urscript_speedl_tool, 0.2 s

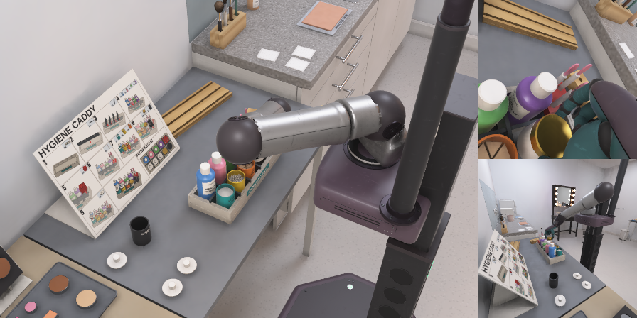R 45 1237 1301, -1 100 0, -28 0 96, 31, tips 15 15 124, 15 77 125, 7 45 63, -10 42 56, -22 42 51. Base. Camera 1357, 0 71 71, 100 0 0

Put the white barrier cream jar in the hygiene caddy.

speedl(in_tool([0.000, 0.002, 0.024, 0.00, 0.00, 0.00]), a=5)
rq_move(212)
set_thumb([0.000, 0.000, 0.000])
set_index([0.000, 0.000, 0.000])
set_middle([0.000, 0.000, 0.000])
set_ring([0.000, 0.000, 0.000])
set_little([0.000, 0.000, 0.000])
set_base([0.000, 0.000, 0.00])
